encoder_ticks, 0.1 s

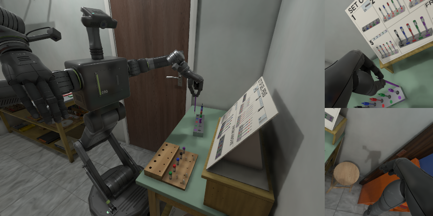R joints 108 80 -62 118 -90 98 -143, 370 -362 436, 0 0 -100, 100 0 0, 96, tips 15 -12 123, 21 106 124, 4 106 125, -13 107 122, -28 104 102. L joints 105 60 -91 124 60 -91 83, 463 265 304, 8 3 -100, -93 -36 -8, 0, tips 15 -39 124, 17 -54 125, 6 -44 67, -10 -42 59, -21 -40 54. Torso joints 296. Base. Camera 797 -464 589, -56 72 -42, 79 61 -2
3280,2955,1341,3387,1028,3166,424,96,15,-12,123,21,106,124,4,106,125,-13,107,122,-28,104,102,3248,2734,1018,3456,2731,1013,2992,0,15,-39,124,17,-54,125,6,-44,67,-10,-42,59,-21,-40,54,296,0,0,2048

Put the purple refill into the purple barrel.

3282,2953,1343,3386,1028,3168,424,96,15,-12,123,21,106,124,4,106,125,-13,107,122,-28,104,102,3245,2823,1001,3432,2719,1082,2902,0,16,-47,122,18,-45,122,6,-45,65,-10,-43,57,-21,-41,52,296,0,0,2048
